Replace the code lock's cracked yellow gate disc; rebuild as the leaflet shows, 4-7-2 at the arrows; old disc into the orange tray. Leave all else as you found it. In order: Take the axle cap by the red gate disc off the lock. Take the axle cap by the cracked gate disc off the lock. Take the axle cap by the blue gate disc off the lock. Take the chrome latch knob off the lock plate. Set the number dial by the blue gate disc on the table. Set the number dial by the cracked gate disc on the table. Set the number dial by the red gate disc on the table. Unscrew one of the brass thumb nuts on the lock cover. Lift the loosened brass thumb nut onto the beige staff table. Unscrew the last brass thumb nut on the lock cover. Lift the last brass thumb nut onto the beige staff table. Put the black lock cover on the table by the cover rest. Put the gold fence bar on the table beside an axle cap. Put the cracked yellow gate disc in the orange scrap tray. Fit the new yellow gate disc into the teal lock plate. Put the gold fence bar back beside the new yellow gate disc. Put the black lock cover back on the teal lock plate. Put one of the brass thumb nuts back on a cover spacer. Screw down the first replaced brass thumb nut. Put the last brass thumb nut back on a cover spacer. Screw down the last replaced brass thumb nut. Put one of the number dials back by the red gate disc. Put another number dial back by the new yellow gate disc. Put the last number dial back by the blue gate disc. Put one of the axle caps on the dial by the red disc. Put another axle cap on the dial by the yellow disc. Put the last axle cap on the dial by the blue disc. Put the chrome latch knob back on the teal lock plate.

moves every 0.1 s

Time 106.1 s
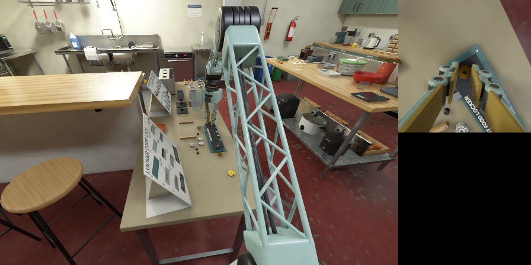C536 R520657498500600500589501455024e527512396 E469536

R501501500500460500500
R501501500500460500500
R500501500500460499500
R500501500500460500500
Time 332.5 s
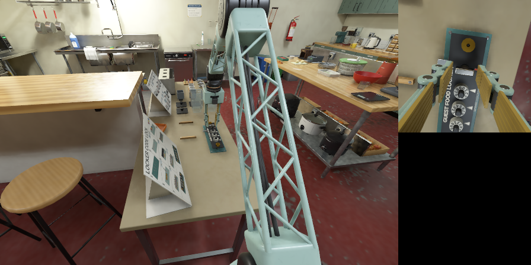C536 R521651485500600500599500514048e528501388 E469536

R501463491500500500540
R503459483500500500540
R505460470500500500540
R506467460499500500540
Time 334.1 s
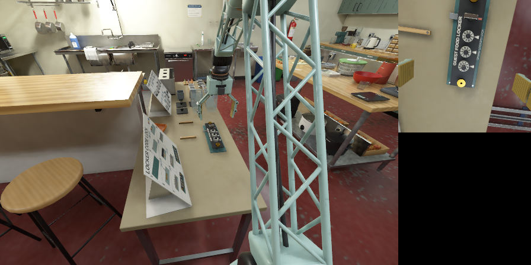C536 R525626456500600500599500514176e531474359 E469536

hold
hold
hold
hold
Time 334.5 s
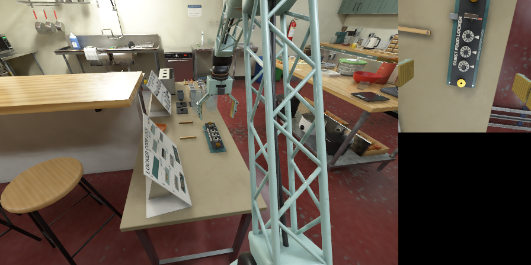C536 R525626456500600500599500514176e531474359 E469536

hold
hold
hold
hold
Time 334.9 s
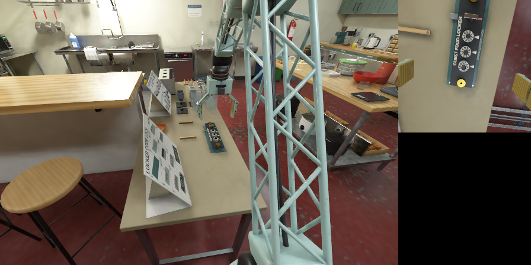C536 R525626456500600500599500514176e531474359 E469536

done
